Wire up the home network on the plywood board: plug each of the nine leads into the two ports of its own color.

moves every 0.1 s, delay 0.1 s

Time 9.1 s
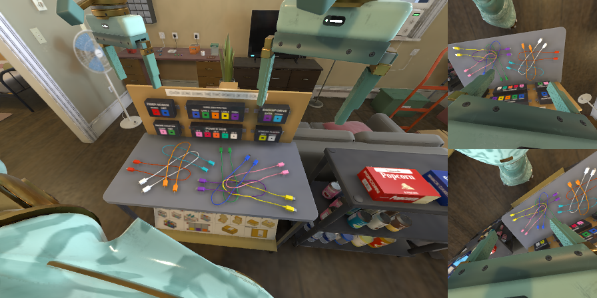C546 R531533307500600501411499545110e585487258 L448542352500600499411500545110e402485296 E526547

hold
B501504505
B505513518
R498500501 L498500501 B509525534
B513536549
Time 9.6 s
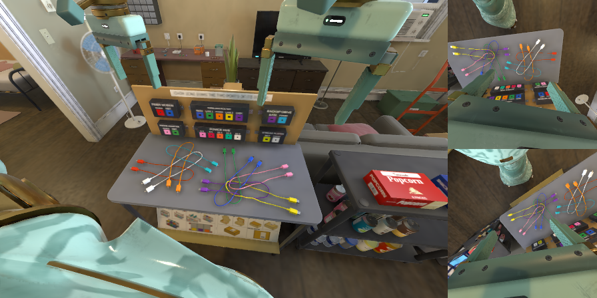C546 R531533307499600501411499545110e585487257 L448541352499600500411500545110e402485297 E526547

B515544560
B515548565
B515549565
B514544559
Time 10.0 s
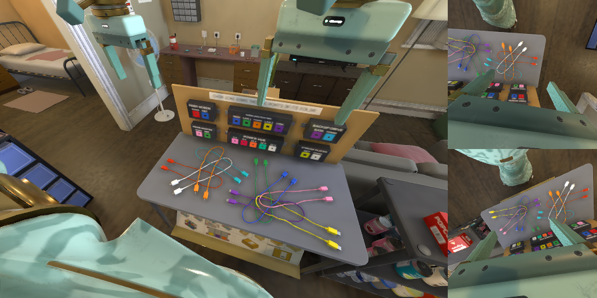C546 R531533307500600500411500545110e588487253 L448542352500600499411500545110e406484295 E526547

B513537551
B509526536
B505514519
hold
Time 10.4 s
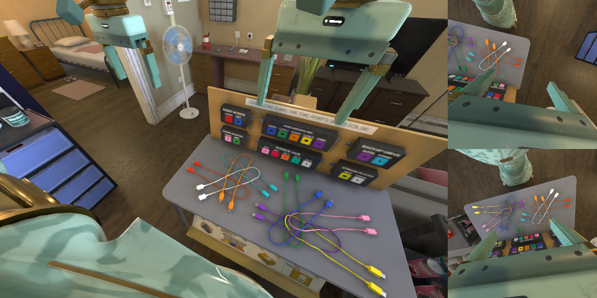C547 R531533307500600500411500545110e586486257 L448542351501600499411501545110e403484294 E526547

hold
R503499497
hold
hold
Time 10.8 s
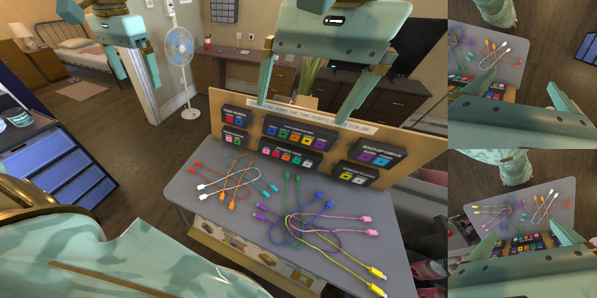C546 R531533307500600501411499545110e584487259 L448541352500600499411500545110e401485296 E526547

hold
L501499498
hold
hold
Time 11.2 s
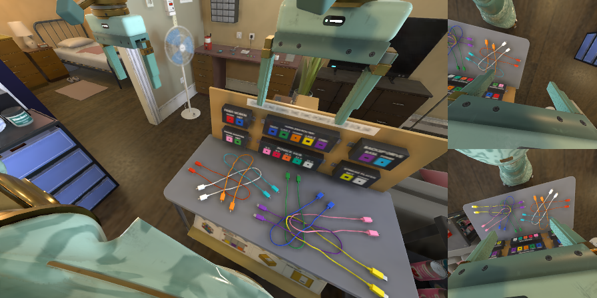C546 R531533307500600501411499545110e585487259 L448542352500600499411500545110e402485296 E526547

hold
R499502500 L499502500
R500506500e501507501 L500506500e499508501
R501512500e501514502 L501512500e500514502
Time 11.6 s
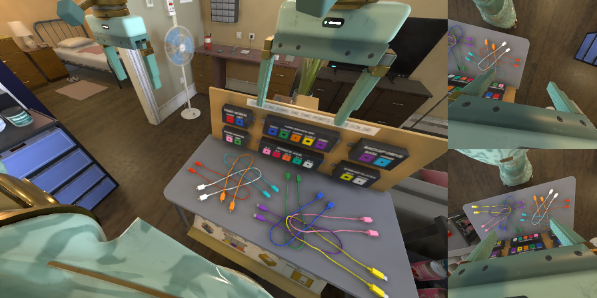C546 R531534307500600501411499545110e585487259 L448542351500600499411500545110e402485296 E526547

R501517500e502519502 L501517500e500519501
R500522500e503522503 L500522500e499522501
R500527500e504525505 L500527500e498524503
R500524500e504523504 L500524500e499523503
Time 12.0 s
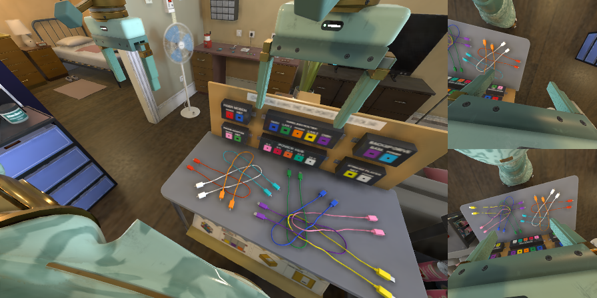C546 R530535305500600501411500545110e586488259 L447544350500600499411500545110e400486295 E526547

R500520500e502521503 L500520500e500521502
R500519499e502521503 L500519499e500521501
R501522499e503522504 L500522499e499523502
R501521500e503522504 L500521500e499522502
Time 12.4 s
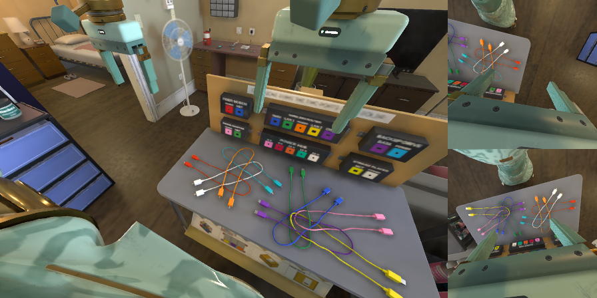C546 R530535304500600501411499545110e586487258 L446544348500600499411500545110e399485294 E526547

R500520500e502521504 L500520500e500522502
R500520500e502521504 L500520499499500500500e499522502
R500520499e503521504 L500520499e499523502
R500519499e503520504 L500519500e499522502
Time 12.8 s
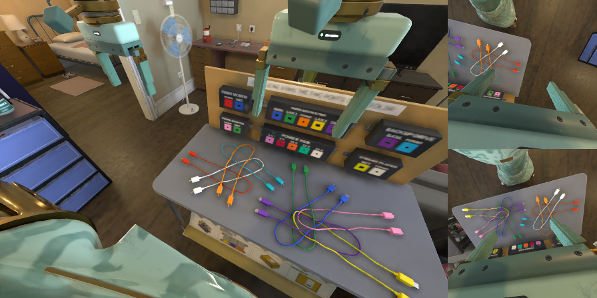C546 R529535302500600501411499545110e586487258 L445544346500600498411501545110e397486292 E526547

R500520499e503521505 L500520500e498523502
R500520499e503521505 L500520499e497524502
R500519500e503520505 L500520499e497524502
R499518499e502519504 L500518499e497524502
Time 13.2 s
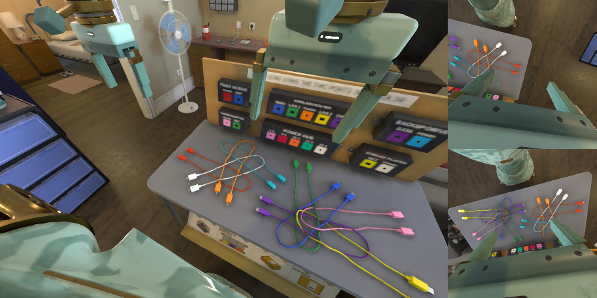C546 R527535299500600501411499545110e586487257 L444544344500600499411501545110e395487290 E526547

R499517499e502519504 L499516499e496526502
R500512499e501517503 L499512499e497525502
R500507498e501511502 L500507499501500500500e497518502
Le498507501
